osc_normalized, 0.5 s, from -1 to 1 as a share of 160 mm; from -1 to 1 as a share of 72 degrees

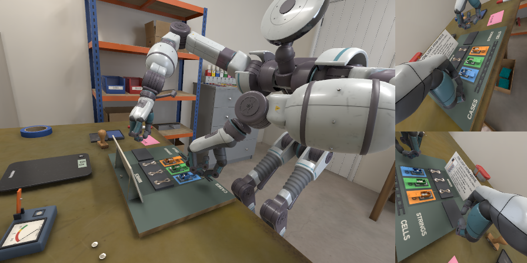R 700 -194 66, 0 0 -100, 77 64 0, 3, tips 24 41 134, 27 76 135, 9 54 93. L 608 118 48, -2 1 -100, -75 66 2, 0, tips 24 -47 133, 27 -67 136, 9 -55 79. Base. Camera 918 526 357, -53 -79 -31, -84 53 9

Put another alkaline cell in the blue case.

[0.000, 0.000, 0.000, 0.000, 0.000, 0.000, 0.96, 0.000, 0.000, 0.000, 0.000, 0.000, 0.000, 0.000, 0.000, 0.000, 0.129, -0.305, 0.014, -0.003, -0.004, 0.530, 1.00, 0.000, 0.000, 0.000, 0.000, 0.000, 0.000, 0.000, 0.000, 0.000, 0.000, 0.000, 0.000]
